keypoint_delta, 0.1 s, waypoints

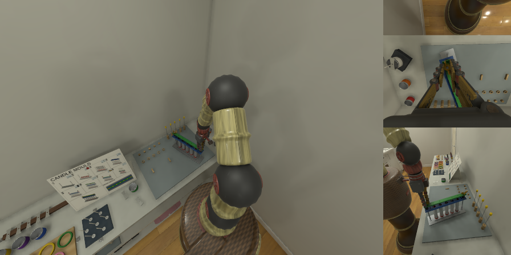R 75 838 517, 0 100 0, -78 0 -62, 16. Base. Camera 1057, 0 76 65, 100 0 0

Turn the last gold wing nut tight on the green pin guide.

R500499499503500475499500525 B500500500
